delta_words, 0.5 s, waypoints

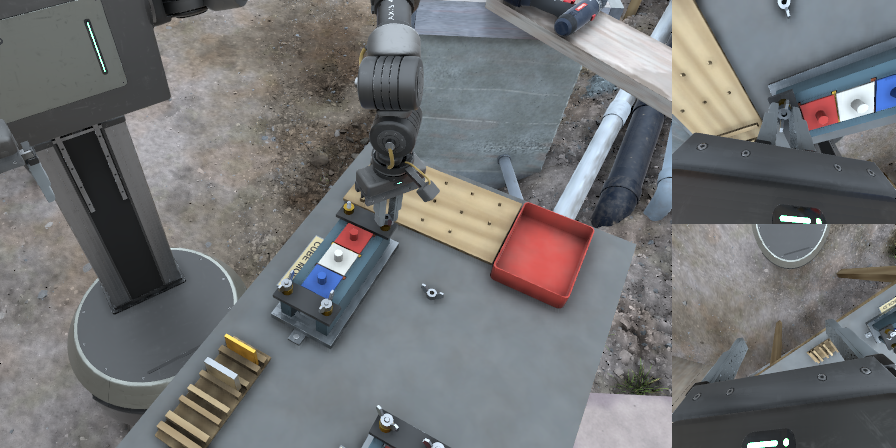R -452 579 513, 0 100 0, 85 0 53, 110. L 97 772 671, 0 100 0, -90 0 -44, 17. Base. Camera 1716, 1 76 64, 100 -1 0

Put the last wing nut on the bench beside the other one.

R left 1 near 1 L right 2 up 12 near 2 ccw 32 close 17 B501500500
